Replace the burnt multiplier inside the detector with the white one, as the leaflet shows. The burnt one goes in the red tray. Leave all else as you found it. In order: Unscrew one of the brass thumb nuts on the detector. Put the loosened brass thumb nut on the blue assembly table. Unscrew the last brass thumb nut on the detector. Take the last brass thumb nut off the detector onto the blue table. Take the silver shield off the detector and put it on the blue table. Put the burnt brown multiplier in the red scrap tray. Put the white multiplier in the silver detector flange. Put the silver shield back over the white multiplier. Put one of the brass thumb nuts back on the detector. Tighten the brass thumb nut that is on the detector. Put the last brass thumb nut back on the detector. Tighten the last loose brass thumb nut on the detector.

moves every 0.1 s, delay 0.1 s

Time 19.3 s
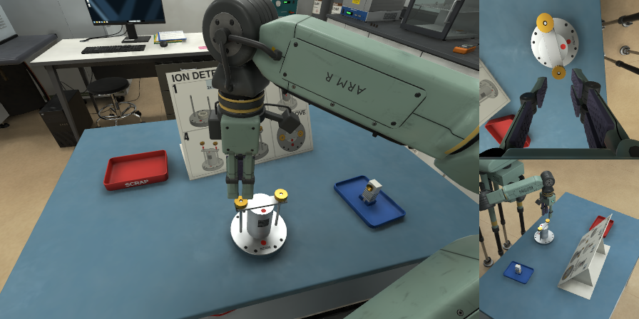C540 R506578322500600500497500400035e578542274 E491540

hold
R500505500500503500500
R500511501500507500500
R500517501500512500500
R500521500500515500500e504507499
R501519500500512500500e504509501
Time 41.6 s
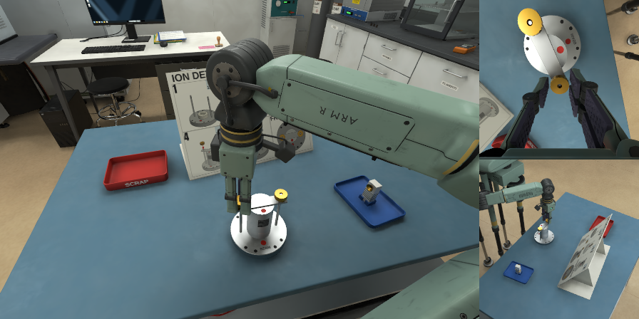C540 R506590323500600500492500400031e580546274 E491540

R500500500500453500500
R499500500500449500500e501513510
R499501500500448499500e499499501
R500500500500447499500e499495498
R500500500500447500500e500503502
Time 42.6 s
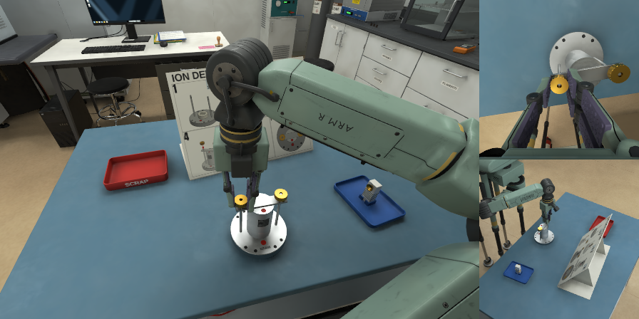C540 R506590322500600500597500523023e581552278 E491540

R500500500500447500500e500502501
R499500500500447500500e500503503
R499500500500447500500e500499500
R499500500500446500500e500497498
R500500500500447500500e500499499
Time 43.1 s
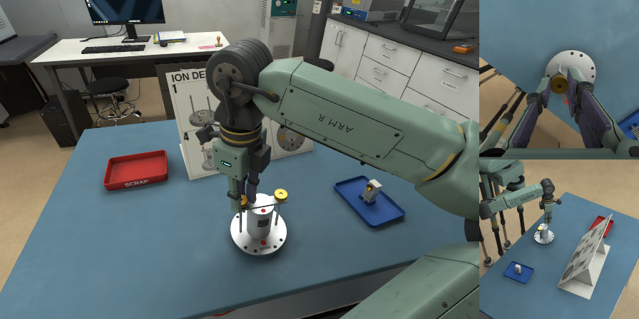C540 R506590322500600500534500594023e581552278 E491540

R500500500500447500500e500500500
R500500500500447500500e500498498
R499500500499447500500e501502501
R499500500499446500500e500503503
R500500500500446500500e500500500
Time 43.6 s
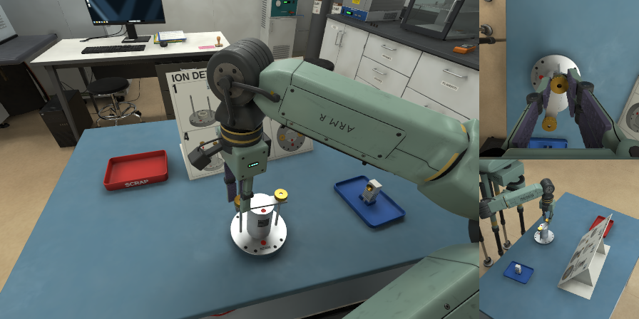C540 R506590322500600500441500581023e581553278 E491540

R500500500500447500500e500497498
R500500500499448500500e500499500
R500500500500448500500e500501500
R500500500500447500500e499498499
R500500500500447500500e500507505
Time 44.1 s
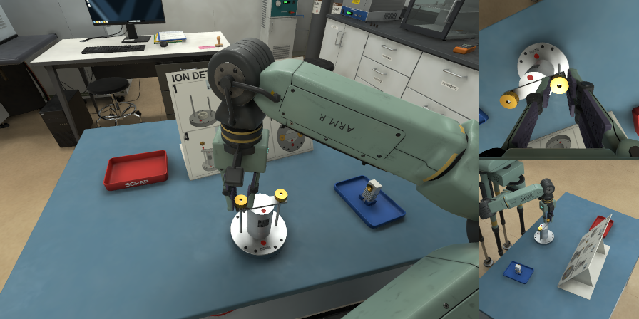C540 R506590323500600500401500484023e581552277 E491540

R500500500500448500500e500510507
R500500500500450500500e499508507
R500500500500469500500
hold
hold
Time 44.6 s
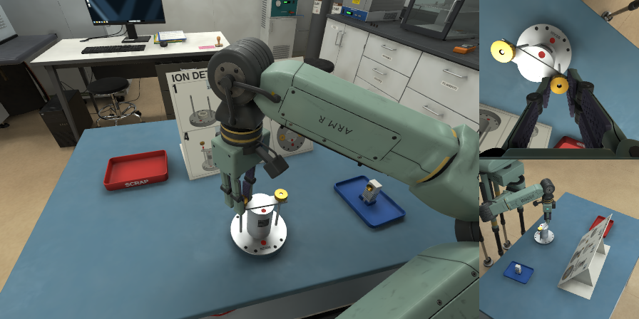C540 R506590323500600500432500427023e581556280 E491540

hold
R500500500500511500514
R500500500500524500508
R500500500500538500500e498476484
R500499500500548500500
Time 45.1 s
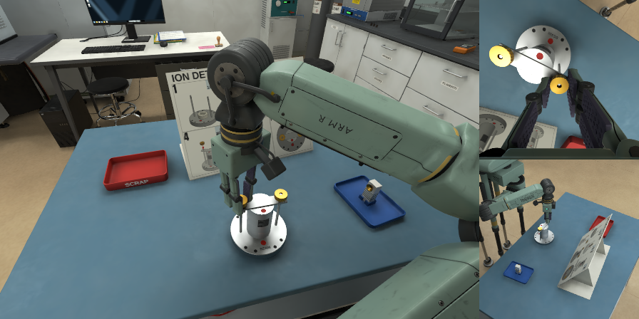C540 R506590323500600500416500445030e581551277 E491540

R501499499500552500500e496478485
R500500500500554500500e498489492
R500501500500553500500e499496497
R500500500500555500500e500501500
R500499499500555500500e501503501
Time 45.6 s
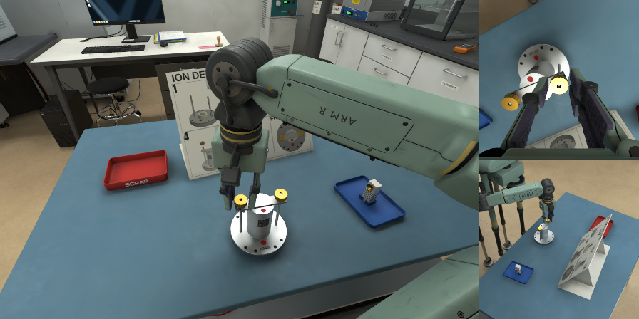C540 R506590323500600500408500539031e579544272 E491540

R500500500500555500500e501500499
R500500500500553500500e500497498
R500500500500553500500e501501500
R499500500500554500500e502503501
R499500500500554500500e500500500
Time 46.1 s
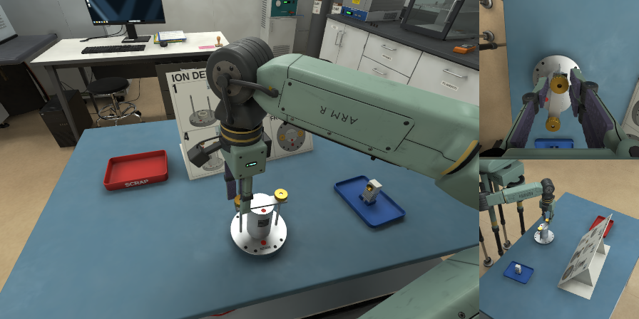C540 R506589322500600500494500600031e579544273 E491540

R500500500500554500500e500499499
R500500500500554500500e501501500
R500500500500554500500e500501501
R499500500500554500500e500499500
R500500500500554500500e499498499
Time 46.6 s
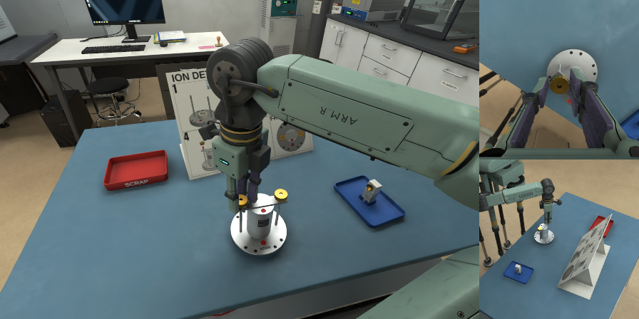C540 R506590322500600500575500566031e579544272 E491540

R500500500500555500500e500501500
R500500500500554500500e500502501
R500500501500553500500e499499500
R500500501500553500500e499498500
R500500500500553500500e500501501
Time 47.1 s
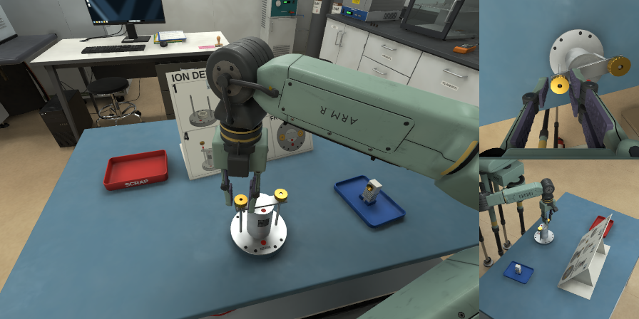C540 R506589323500600500596500472031e579544272 E491540

R500500500500555500500e500502502
R500500500500550500500e499498499
R500500500500531500500
hold
hold
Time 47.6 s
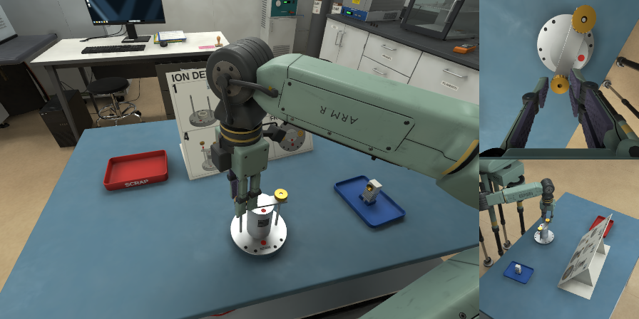C540 R506590323500600500547500412031e579543271 E491540

R500500500500500500500
hold
R500500500500498500483
R500500500500489500500
R500500500500477500500
R500500500500463500500
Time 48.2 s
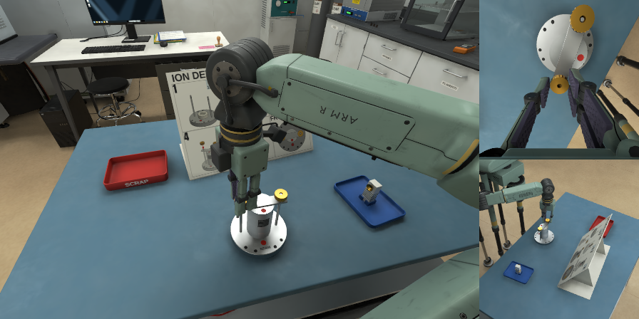C540 R506589323500600500557500418024e580545273 E491540

R500500500500451500500
R500500500500447500500e501516512
R500500500500446500500e500502502
R500500500500446500500e500497498
R500500500500445500500e500503502
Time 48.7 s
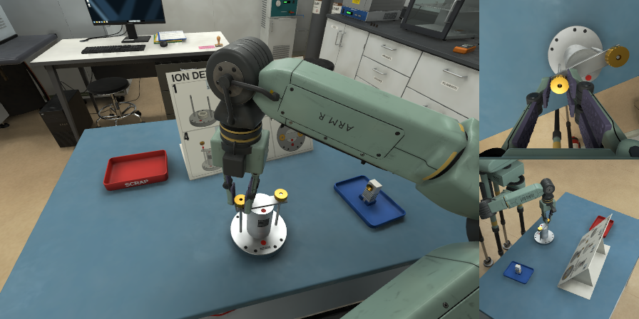C540 R506590322500600500600500495023e581552278 E491540

R500500500500447500500e500503502
R500500500500446500500e500500500
R500500500500445500500e500500500
R500500500500445500500e500500500
R500500500500447500500e500498498
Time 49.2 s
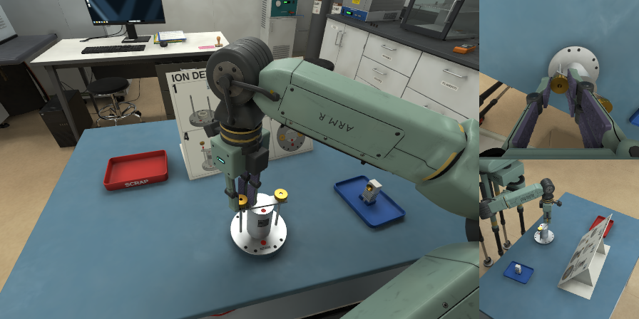C540 R506589322500600500558500582023e581553278 E491540

R500500500500446500500e500497498
R500500500500447500500e500500500
R500500500500446500500e500500500
R500500500500446500500e500499499
R500500500500446500500e500497498
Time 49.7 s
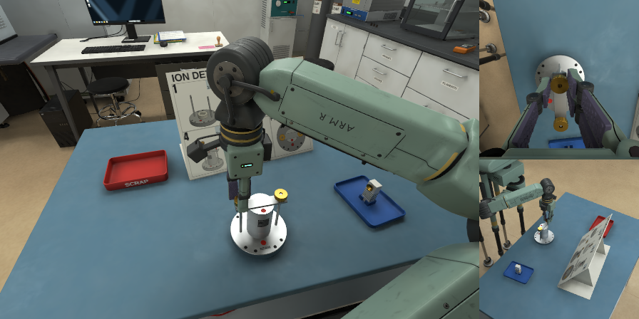C540 R506589322500600500453500588023e581552277 E491540

R500499500500445500500e500500500
R500499500500446500500e500501501
R499499500500446500500e500501501
R499499500500446500500e500502502
R500499500500447500500e500503502
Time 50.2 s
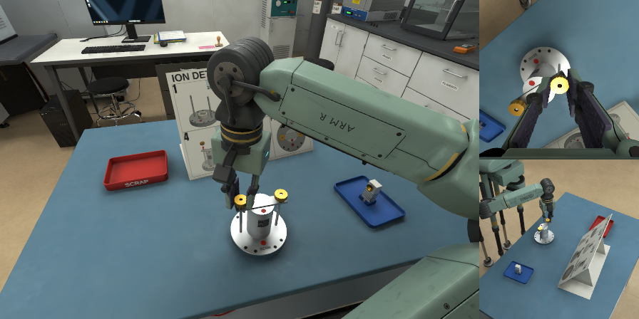C540 R506589322500600500401500516023e581552278 E491540

R500499500499447500500e500498499
R500499500500445500500e500507505
R500499500500449500500
R500499500500469500500
hold
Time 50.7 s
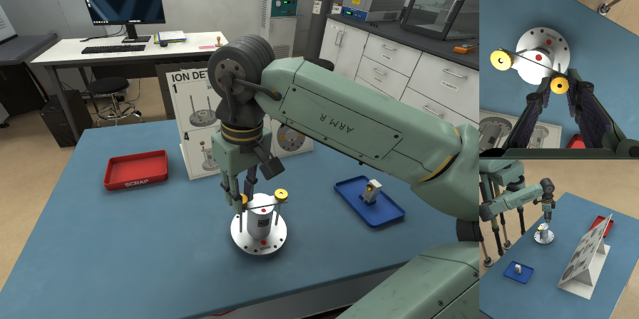C540 R506589323500600500429500430023e581558282 E491540

R499500500
hold
R500500500500500500500
R500497500
R500495500
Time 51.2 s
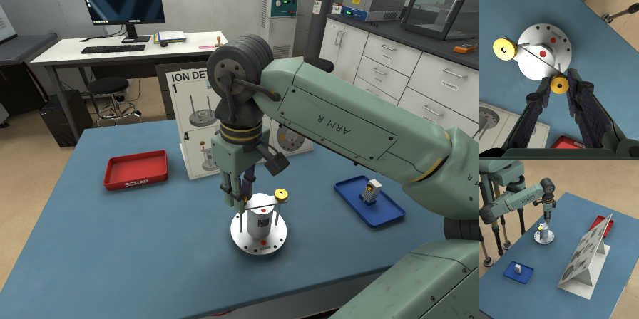C540 R506589323500600500432500427023e581558282 E491540

R500494500e499494498
R500493500
R500488500
R500484500
R501486500
